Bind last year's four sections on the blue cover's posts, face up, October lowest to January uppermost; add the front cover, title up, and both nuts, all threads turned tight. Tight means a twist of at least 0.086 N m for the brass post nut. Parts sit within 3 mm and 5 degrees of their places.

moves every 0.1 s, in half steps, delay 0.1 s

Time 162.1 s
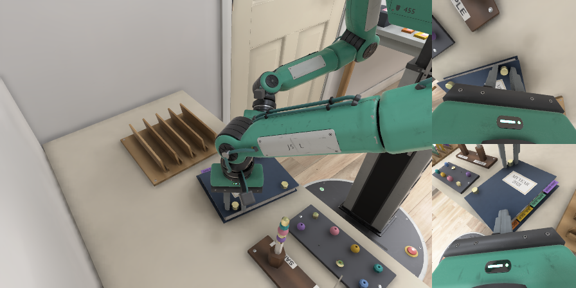C542 R528645394484556419402500520000e618602483 L510647353500600500401500485027e581545315

L503498500501388498500e499502502
L503500500500388500500
L500498500500386500500
L502498501500386500500e498502503
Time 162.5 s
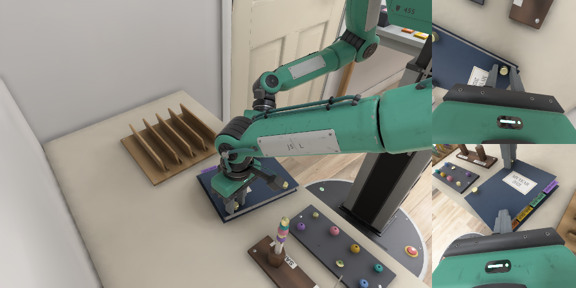C542 R528645394484556419402500520000e618602483 L510647353500600500435500424027e581545315

L501498498500388500500
L503498500500388500500e499500502
L503500500501386498500
L502498501501386498500e498502503
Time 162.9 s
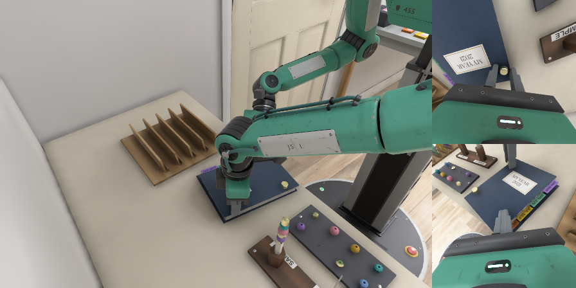C542 R528645394484556419402500520000e618602483 L510647353500600500510500400027e581545315

L503498500500386500500
L503498500500388500500
L501498498500388500500e502502501
L503500500500388500500
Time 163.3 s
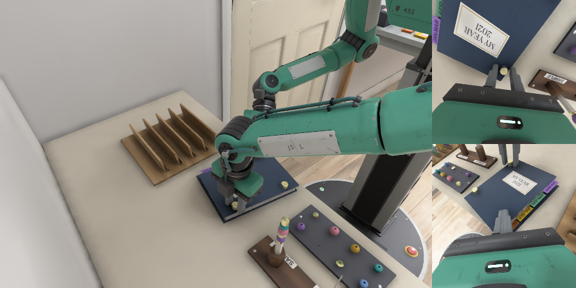C542 R528645394484556419402500520000e618602483 L510647353500600500585500447027e582546315

L502498501500386500500e498498503
L503500500501386498500
L500498500500388500500
L503498500500388500500e500502500
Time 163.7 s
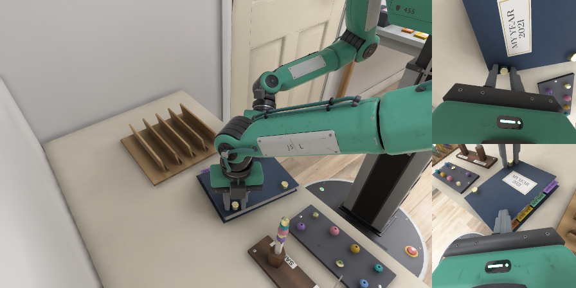C542 R528645394484556419402500520000e618602483 L510647353500600500599500516027e582546315

L502498501500404500500
L502498501500430500500
L503498502500460500500
L503498500
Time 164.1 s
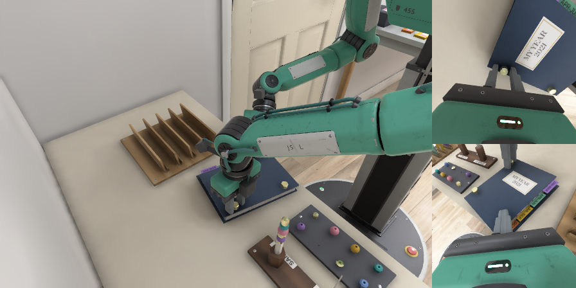C542 R528645394484556419402500520000e618602483 L510647353500600500571500571027e582547315

hold
hold
L502498501500500500487
hold
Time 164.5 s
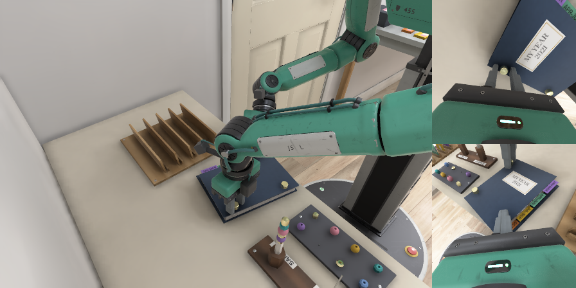C542 R528645394484556419402500520000e618602483 L510647353500600500570500571026e582547315

hold
hold
L503498500502524501495
L503498500502564501500e497496500
L503498500500594500500
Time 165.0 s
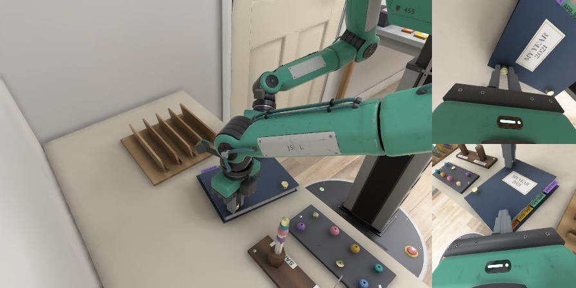C542 R528645394484556419402500520000e618602483 L510647353500600500574500567017e582547315

L502498501499606502500
L502498501499608502500e499498502
L502498501500608500500
L502498501500608500500e498496503
